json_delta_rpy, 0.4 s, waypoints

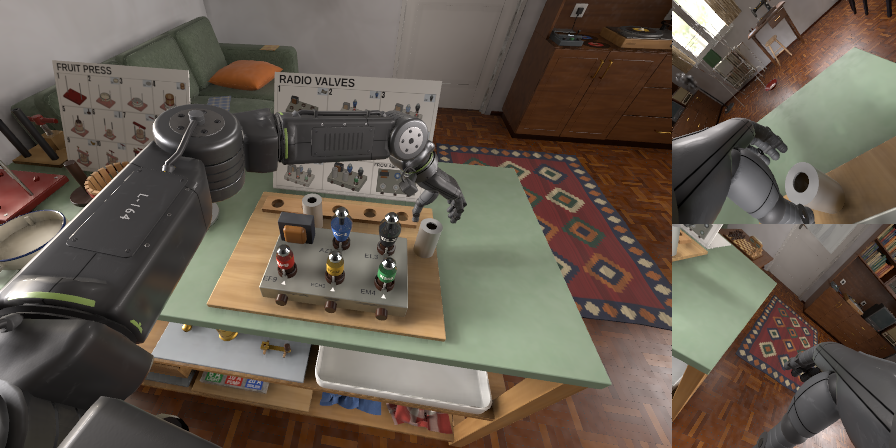R 348 -450 184, 0 0 -100, 100 0 0, 81, tips 13 -10 103, 18 89 104, 3 90 105, -11 90 102, -24 88 86. L 591 -27 119, 0 0 -100, -35 94 0, 62, tips 12 -2 104, 18 -77 105, 4 -77 105, -11 -77 102, -23 -78 90. Base. Head 19 46. Camera 129 25 535, 66 23 -72, 32 -95 0

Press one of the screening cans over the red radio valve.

{"right": {"position": {"x": 0.1, "y": 0.0, "z": -0.1}, "rotation": {"roll": -0.1, "pitch": -0.1, "yaw": 0.0}}, "left": {"position": {"x": -0.1, "y": 0.5, "z": -30.9}, "grip": 0.68, "thumb": {"thumb_x": 0.0, "thumb_y": -5.0, "thumb_z": 0.0}, "index": {"index_x": 0.0, "index_y": 4.0, "index_z": 0.0}, "middle": {"middle_x": 0.0, "middle_y": 4.0, "middle_z": 0.0}, "ring": {"ring_x": 0.0, "ring_y": 3.0, "ring_z": 0.0}, "little": {"little_x": 0.0, "little_y": 7.0, "little_z": 1.0}}}
